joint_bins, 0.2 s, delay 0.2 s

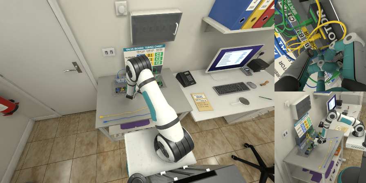R joints -17 56 111 45 -48 -118, 687 60 910, 79 -30 -53, 19 95 -25, 14, tips 0 -3 144, 26 -8 108, 16 21 108, -6 14 146, 20 7 93. Torso joints 795. Base. Camera 15 174 1732, 58 -12 -81, -20 -98 0

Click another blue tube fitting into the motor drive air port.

128 129 127 128 128 128 21 128 128 128 128 128 128 128 128 128 128 128 128 128 128 128 128 128 128 128
